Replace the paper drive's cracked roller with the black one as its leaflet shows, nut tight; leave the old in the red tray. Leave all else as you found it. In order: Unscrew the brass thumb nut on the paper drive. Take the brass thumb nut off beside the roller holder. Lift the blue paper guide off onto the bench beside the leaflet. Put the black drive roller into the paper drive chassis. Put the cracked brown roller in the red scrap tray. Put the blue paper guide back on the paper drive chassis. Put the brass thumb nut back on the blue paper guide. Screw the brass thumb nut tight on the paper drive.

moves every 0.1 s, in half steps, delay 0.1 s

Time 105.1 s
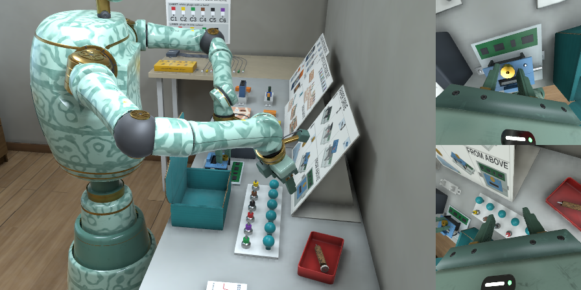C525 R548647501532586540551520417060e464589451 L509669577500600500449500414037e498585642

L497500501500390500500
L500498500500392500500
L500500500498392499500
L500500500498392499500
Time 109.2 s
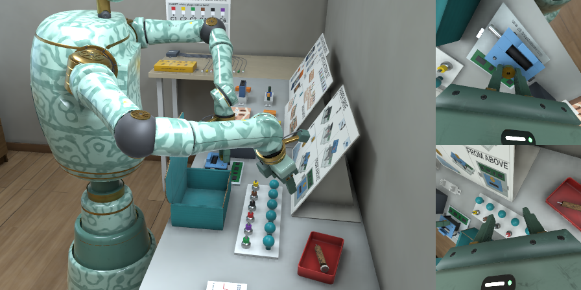C525 R548647501532586540551520417060e465589451 L510669577501600500467500595025e499574636

L494502498500524500500
L494502498500514500500
hold
hold
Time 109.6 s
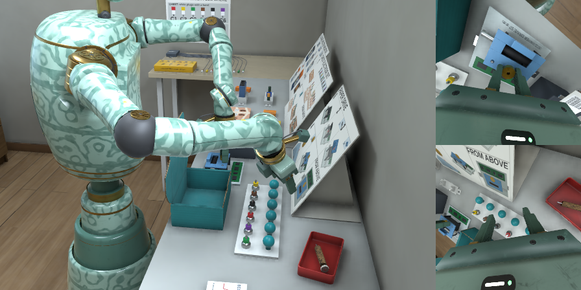C525 R548647501532586540551520417060e464589451 L510669577501600500484500599025e499574636

L498498499500500500500
hold
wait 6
L500498500500500500517
hold
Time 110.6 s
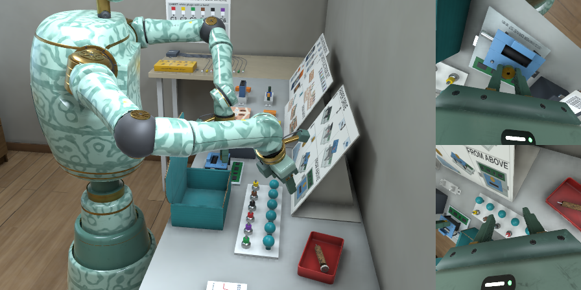C525 R548647501532586540551520417060e464589451 L510669577501600500484500599025e499574636

hold
L499500502
hold
L497486501498502499500
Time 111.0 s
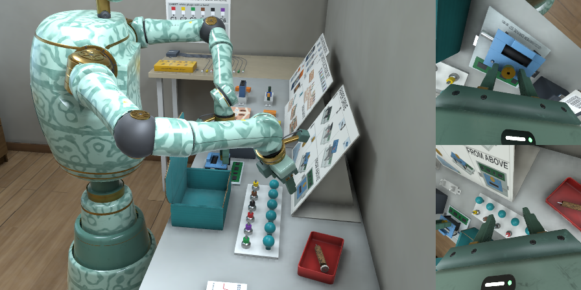C525 R548647501532586540551520417060e464589451 L510669577501600500484500599042e499574636

L494464500496500499528
L493438506487488495500
L494420517476472491500
L493414525467460490500
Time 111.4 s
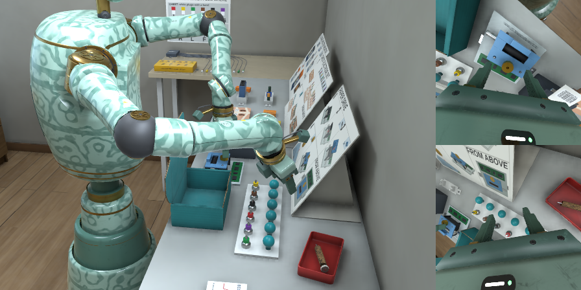C525 R548647501532586541551520417060e464589451 L509658578505599491476510597070e498566645

L491418531463456491500
L488434545462456494500
L482454561461458496500
L479474569464462500500
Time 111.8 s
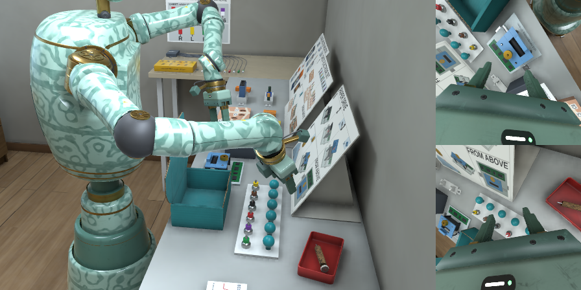C525 R548647501532586541551520417060e464589451 L506644587516593468449536578070e490563670

L481490559472472500500
L488498538481482499500
L493500519491490501500
L497500508497496501500
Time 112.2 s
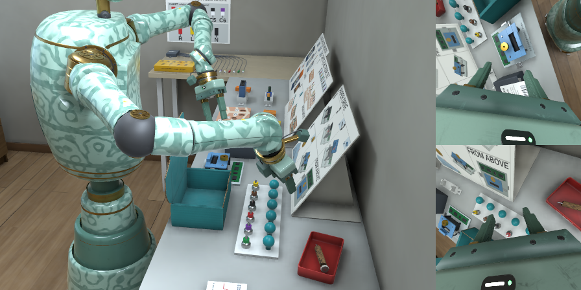C525 R547647501532586541551520417060e464589451 L503642596522588457439546564070e482568685

hold
hold
hold
hold
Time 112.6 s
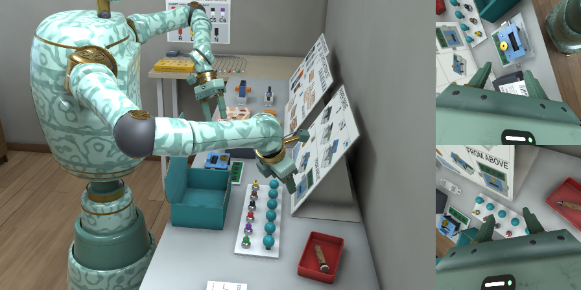C525 R548647501532586540551520417060e464589451 L503642596522588457438546563070e481569686

hold
hold
hold
hold
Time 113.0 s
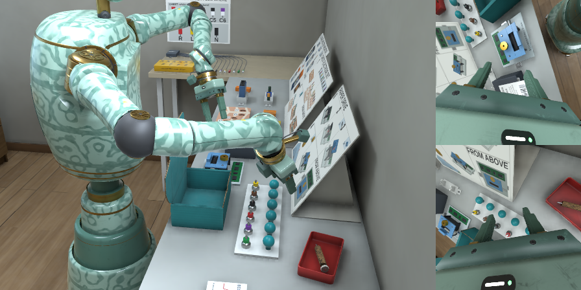C525 R548647501532586540551520417060e465589451 L503642596522588457438546563070e481569686

done
